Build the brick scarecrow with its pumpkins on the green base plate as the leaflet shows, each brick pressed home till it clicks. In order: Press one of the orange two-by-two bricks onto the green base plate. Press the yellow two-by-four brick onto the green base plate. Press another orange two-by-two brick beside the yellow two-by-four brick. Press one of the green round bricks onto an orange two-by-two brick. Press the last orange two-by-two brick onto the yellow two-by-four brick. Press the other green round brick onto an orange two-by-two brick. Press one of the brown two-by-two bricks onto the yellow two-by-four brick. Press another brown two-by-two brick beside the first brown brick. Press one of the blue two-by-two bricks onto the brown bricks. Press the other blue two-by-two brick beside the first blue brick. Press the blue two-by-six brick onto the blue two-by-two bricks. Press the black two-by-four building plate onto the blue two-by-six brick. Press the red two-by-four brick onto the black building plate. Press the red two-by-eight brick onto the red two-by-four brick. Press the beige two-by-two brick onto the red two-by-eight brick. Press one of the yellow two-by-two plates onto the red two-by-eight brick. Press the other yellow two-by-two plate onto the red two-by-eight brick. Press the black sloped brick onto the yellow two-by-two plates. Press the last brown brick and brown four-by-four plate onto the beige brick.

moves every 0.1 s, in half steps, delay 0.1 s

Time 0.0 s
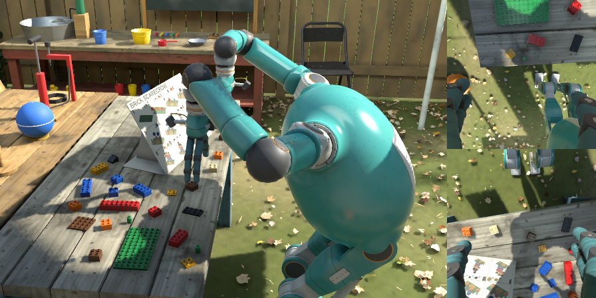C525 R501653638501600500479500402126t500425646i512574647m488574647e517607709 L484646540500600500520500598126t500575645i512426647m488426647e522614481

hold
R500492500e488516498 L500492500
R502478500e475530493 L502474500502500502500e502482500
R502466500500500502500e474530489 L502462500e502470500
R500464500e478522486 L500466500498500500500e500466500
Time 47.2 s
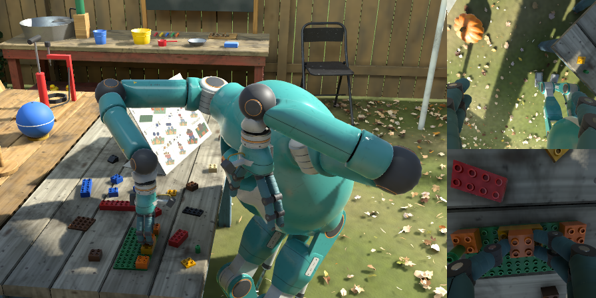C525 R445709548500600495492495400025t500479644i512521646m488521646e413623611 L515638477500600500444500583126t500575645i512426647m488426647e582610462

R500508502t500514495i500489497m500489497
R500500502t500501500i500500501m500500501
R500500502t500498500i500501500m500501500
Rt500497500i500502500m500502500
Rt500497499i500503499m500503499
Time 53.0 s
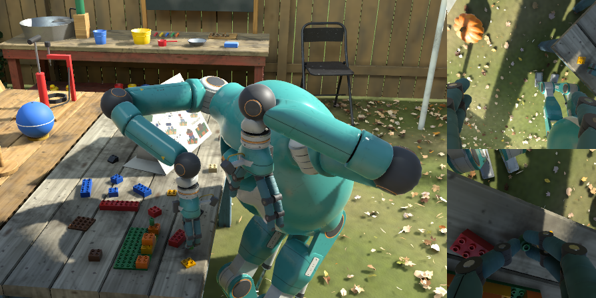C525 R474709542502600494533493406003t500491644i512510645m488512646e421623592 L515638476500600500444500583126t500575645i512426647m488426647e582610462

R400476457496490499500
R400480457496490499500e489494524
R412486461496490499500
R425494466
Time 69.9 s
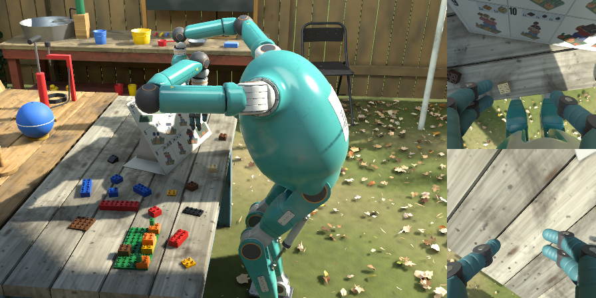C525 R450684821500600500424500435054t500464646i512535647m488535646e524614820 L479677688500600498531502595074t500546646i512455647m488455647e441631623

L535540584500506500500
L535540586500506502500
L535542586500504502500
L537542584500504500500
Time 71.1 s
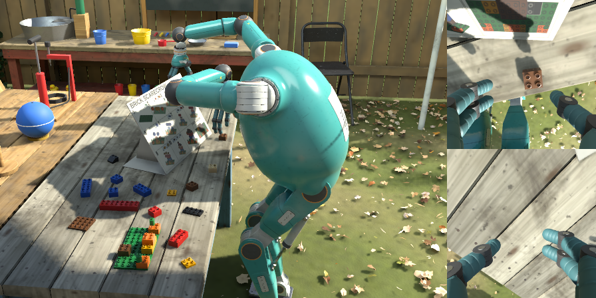C525 R450684821500600500424500435054t500464646i512535647m488535646e524614820 L499704739499600496541504591074t500546646i512455647m488455647e458645677

L503514507
hold
hold
L499510506500486500500t500496500i500504500m500504500
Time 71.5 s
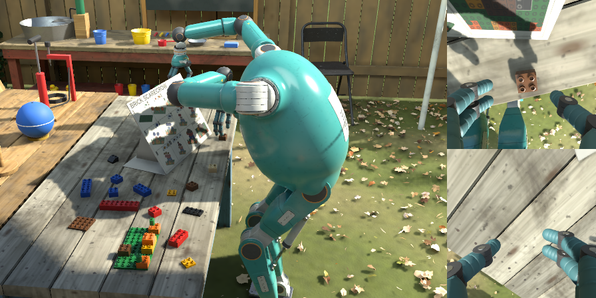C525 R450684821500600500424500435054t500464646i512535647m488535646e524614820 L500706740499600497541504591074t500546646i512455647m488455647e460646679

L498520510500474500500t500488500i500512500m500512500
L498528512500472500500i500512500m500512500
L498530510500478500500t500488500i500512500m500512500
L499524504500486500500t500488500i500512500m500512500
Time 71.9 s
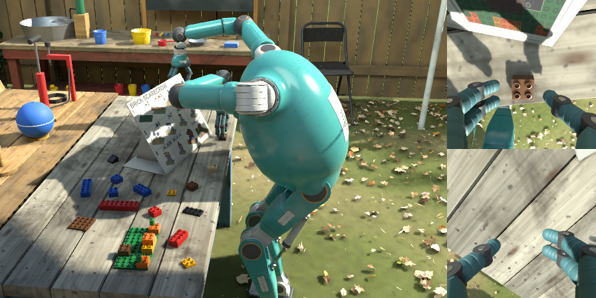C525 R450684821500600500424500435054t500464646i512535647m488535646e524614820 L499711742499600497525503597053t500536646i512466647m488466647e461649680

L498514500t500488500i500512500m500512500
L500506500t500491500
Lt500492498i500506499m500506499
Lt500483494i500513496m500513496
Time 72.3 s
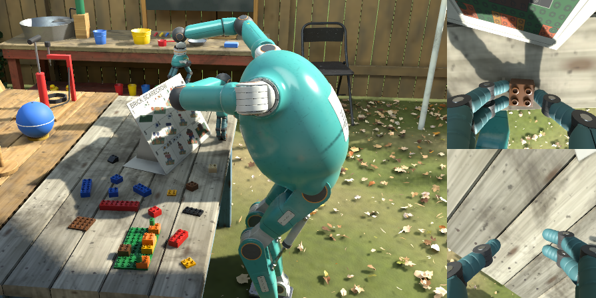C525 R450684821500600500424500435054t500464646i512535647m488535646e524614820 L499714742499600497521503598029t500523646i512477647m488477647e462651680

Lt500474488i500520492m500520492
Lt500474488i500521492m500521492
Lt500474488i500522492m500522492
L498498500
L497486495
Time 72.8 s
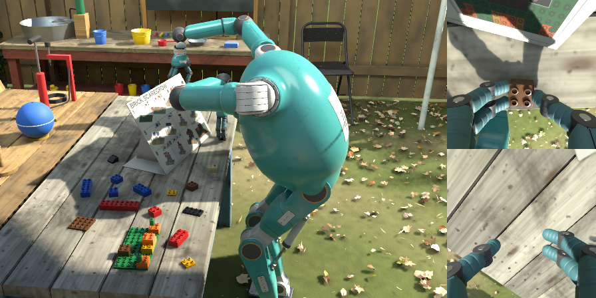C525 R450684821500600500424500435054t500464646i512535647m488535646e524614820 L499714743499600497521503598025t500521645i512479646m488478646e462651680

L495472485
L485470461
L476476434
L467482413498498500500
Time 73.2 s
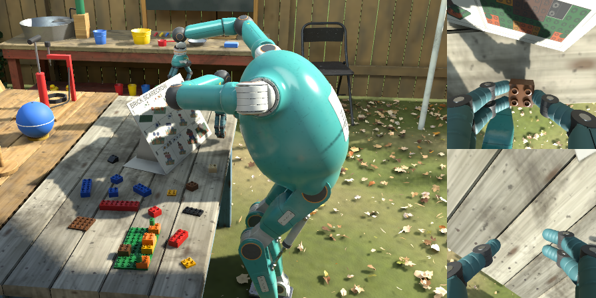C525 R450684821500600500424500435054t500464646i512535647m488535646e524614820 L497708737499600497521503598025t500521645i512479646m488479646e458649677

L463488402
L462494399500498500500
L460496399500498500500
L460496397498498500500
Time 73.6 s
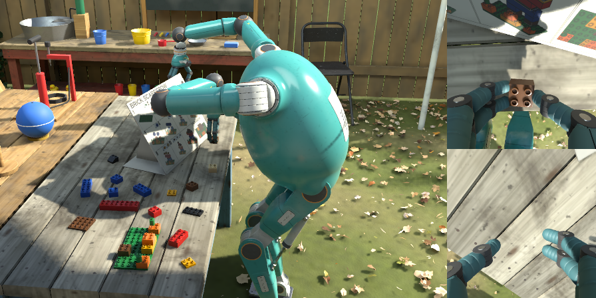C525 R450684821500600500424500435054t500464646i512535647m488535646e524614820 L489706715499600497519503598025t500521645i512479646m488479646e448648658

L462496397498498500500
L462496397498498500500
L462496397498498500500
L462496397498498500500
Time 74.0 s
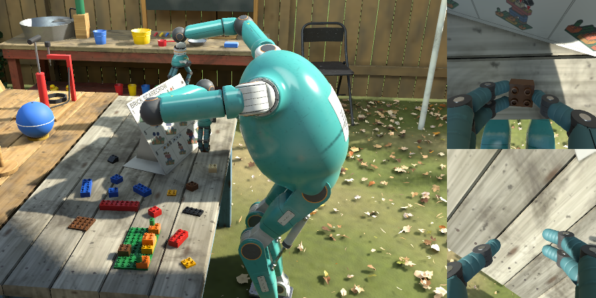C525 R450684821500600500424500435054t500464646i512535647m488535646e524614820 L481705693499600497518503598025t500521645i512479646m488479646e442646634

L462496399
L460494399498498500500e522468372
L460496397498496500500e534462370
L462496397
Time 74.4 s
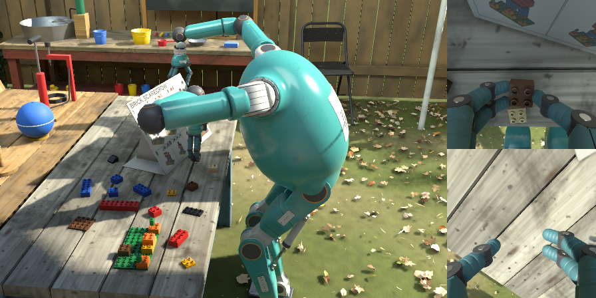C525 R450684821500600500424500435054t500464646i512535647m488535646e524614820 L472704671500600497516503599025t500521645i512479646m488479646e445642606

L462496399
L460494399500498500500
L460496397
L460496397498498500500
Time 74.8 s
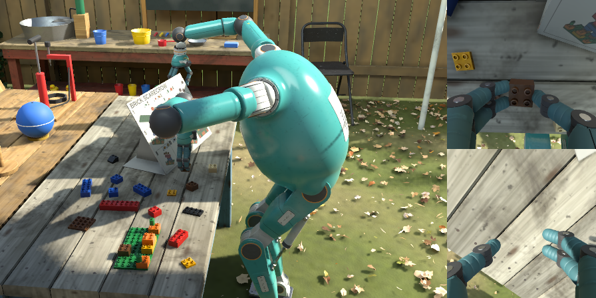C525 R450684821500600500424500435054t500464646i512535647m488535646e524614820 L464703648500600497515503599025t500521645i512479646m488479646e458633579

L460496397
L460494397498498502500
L460494397
L460496397500498500500
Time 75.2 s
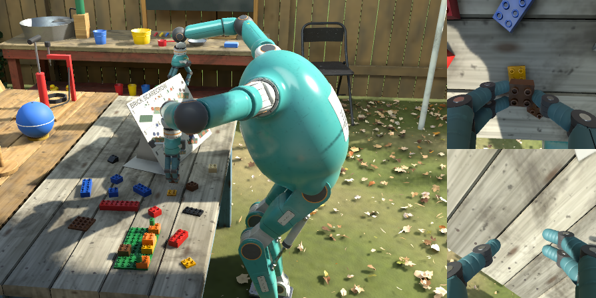C525 R450684821500600500424500435054t500464646i512535647m488535646e524614820 L456702626500600496513504599025t500521645i512479646m488479646e478622562

L460496397500496500500
L462494397
L462494399
L460496397498498500500
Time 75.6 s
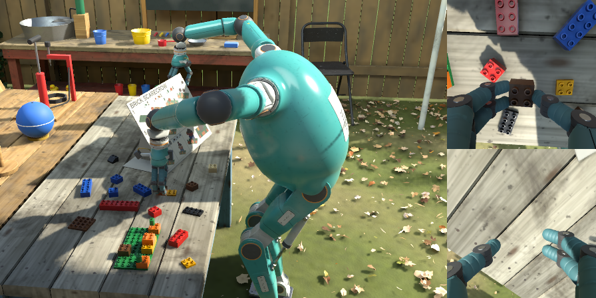C525 R450684821500600500424500435054t500464646i512535647m488535646e524614820 L447701603500600497511503599025t500521645i512479646m488479646e493613556

L460496397
L462496397
L462496397498498502500
L462500397
